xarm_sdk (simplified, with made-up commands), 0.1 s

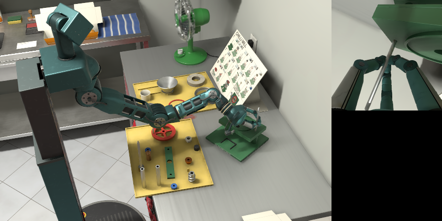R 793 -166 139, 83 -23 -50, 29 96 5, 0, tips 0 -7 153, 6 3 153, -5 3 152. Base. Camera -2 -1308 1356, 23 73 -64, 94 -33 -4
arm.set_servo_cartesian([793.0, -166.3, 138.7, 174.5, 59.6, 158.5])
arm.set_gripper_position(0)
arm.move_thumb(0.0, -7.3, 152.7)
arm.move_index(5.6, 3.2, 153.1)
arm.move_middle(-4.8, 2.8, 151.9)
base.move(0.0, 0.0, 0.0)

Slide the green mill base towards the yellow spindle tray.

arm.set_servo_cartesian([772.7, -165.4, 147.3, 175.5, 59.5, 158.9])
arm.set_gripper_position(231)
arm.move_thumb(0.0, 20.3, 133.3)
arm.move_index(-28.5, -16.8, 120.9)
arm.move_middle(27.6, -15.9, 122.1)
